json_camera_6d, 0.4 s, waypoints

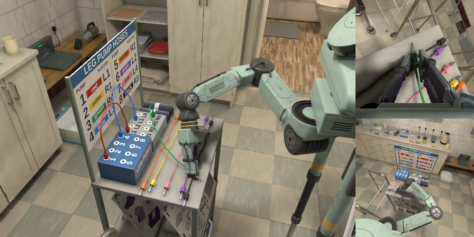R 56 182 1131, 8 100 -2, -67 5 -74, 16. Camera 858, -1 -80 -60
{"arm": {"position": [0.056, 0.182, 1.131], "rotation": [0.734, -0.072, -0.675, -0.674, 0.045, -0.737], "gripper": 0.016}}

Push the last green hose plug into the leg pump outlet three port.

{"arm": {"position": [0.058, 0.167, 1.118], "rotation": [0.745, -0.030, -0.666, -0.664, 0.061, -0.746], "gripper": 0.006}}
